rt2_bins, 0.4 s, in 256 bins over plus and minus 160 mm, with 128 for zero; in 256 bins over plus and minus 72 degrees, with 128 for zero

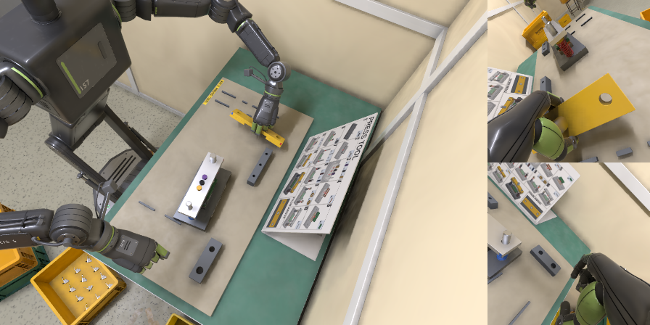R 481 -332 182, 0 0 -100, 98 20 0, 26, tips 16 19 107, 17 75 108, 6 44 74, -10 40 66, -21 39 59. L 532 240 42, 0 1 -100, -13 99 1, 16, tips 13 -29 123, 23 -64 122, 6 -57 120, -10 -42 56, -22 -42 51. Base. Camera 719 -380 972, -16 44 -88, 89 46 7

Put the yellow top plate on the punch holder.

0 128 128 128 128 128 128 186 128 128 128 128 128 128 128 128 128 128 128 128 128 128 128 128 128 129 128 128 128 251 129 126 127 129 127 128 128 128 129 128 128 128 128 128 128 128 128 128
